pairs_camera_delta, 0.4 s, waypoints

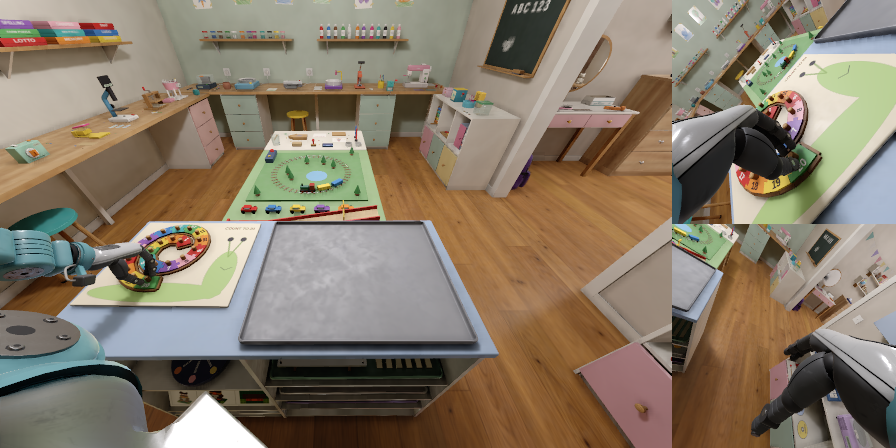R 521 225 10, 0 76 65, 49 -57 66, 96, tips 15 -12 123, 21 106 124, 4 106 125. L -502 136 585, 0 76 65, -17 64 -75, 13, tips 16 -33 125, 25 -60 126, 7 -61 126. Base. Head 29 41. Camera 528, 0 -76 -65

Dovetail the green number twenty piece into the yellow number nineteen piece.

R: position x=+0 y=+0 z=+0 rotation rx=-0.1 ry=+0.0 rz=+0.0 | L: position x=-23 y=-62 z=-26 rotation rx=+0.2 ry=+0.0 rz=+0.0 grip=+10 thumb thumb_x=+0 thumb_y=+5 thumb_z=+0 index index_x=-1 index_y=-6 index_z=+0 middle middle_x=+0 middle_y=-5 middle_z=+0 | base forward=+0 left=+0 turn_left=+0.0 | head pan=-0.6 tilt=+0.0
